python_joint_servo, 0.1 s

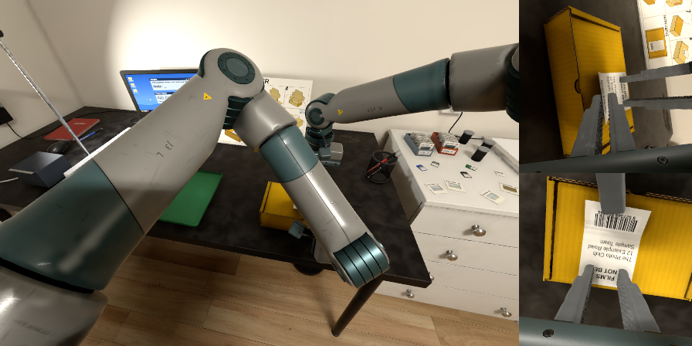R joints 112 9 -127 85 -62 62 62, 650 -31 78, 0 0 -100, 1 100 0, 34. L joints 105 -9 -120 121 -125 103 50, 551 -36 93, 80 23 -55, 57 -1 82, 9. Torso joints 564. Base. Head 12 40. Camera 138 17 559, 75 16 -64, 21 -98 0
right.servo_j([1.960, 0.161, -2.213, 1.479, -1.085, 1.080, 1.080])
right.gripper.move(0.034)
left.servo_j([1.830, -0.153, -2.089, 2.109, -2.175, 1.802, 0.866])
left.gripper.move(0.009)
torso.move(0.564)
base.move(0.000, 0.000, 0.000)
head.move(0.210, 0.697)

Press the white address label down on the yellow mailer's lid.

right.servo_j([1.952, 0.158, -2.215, 1.474, -1.084, 1.081, 1.075])
left.servo_j([1.881, -0.049, -1.974, 2.192, -2.090, 1.709, 0.778])
head.move(0.208, 0.697)
